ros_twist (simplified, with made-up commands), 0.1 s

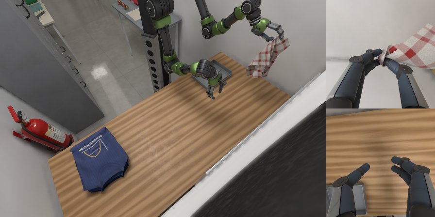R 524 -353 249, 31 -14 -94, -43 -90 -1, 49, tips 0 -33 145, 12 32 147, -12 32 147. L 718 -43 498, 96 -22 -17, -18 -2 -98, 0, tips 0 4 145, 12 -5 148, -12 -1 145. Base. Camera 566 -994 1049, -31 42 -85, 87 48 -8

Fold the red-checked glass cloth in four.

right_twist: {linear: {x: 0.000, y: 0.000, z: 0.000}, angular: {x: 0.00, y: 0.00, z: 0.00}}
right_gripper: {position: 0.049}
right_thumb: {thumb_x: 0.000, thumb_y: 0.000, thumb_z: 0.000}
right_index: {index_x: 0.000, index_y: 0.000, index_z: 0.000}
right_middle: {middle_x: 0.000, middle_y: 0.000, middle_z: 0.000}
left_twist: {linear: {x: 0.000, y: -0.002, z: 0.004}, angular: {x: 0.00, y: 0.00, z: 0.00}}
left_gripper: {position: 0.000}
left_thumb: {thumb_x: 0.000, thumb_y: 0.000, thumb_z: 0.000}
left_index: {index_x: 0.000, index_y: 0.000, index_z: 0.000}
left_middle: {middle_x: 0.000, middle_y: 0.000, middle_z: 0.000}
cmd_vel: {linear: {x: 0.000, y: 0.000}, angular: {z: 0.00}}
